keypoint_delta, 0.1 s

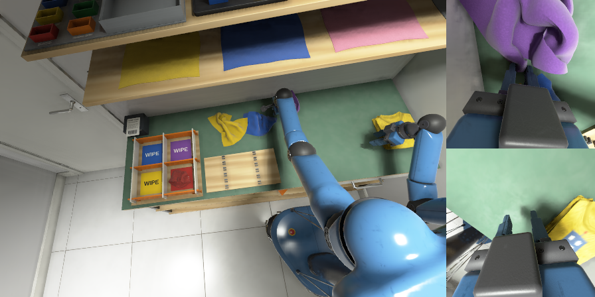R 615 941 406, -29 94 19, 56 0 83, 42. L 187 1026 643, -3 97 26, 10 26 -96, 23. Base. Camera 1044, -10 92 38, 99 11 0

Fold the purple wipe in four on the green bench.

R500500500 L500501499499498510501503491 B500500500
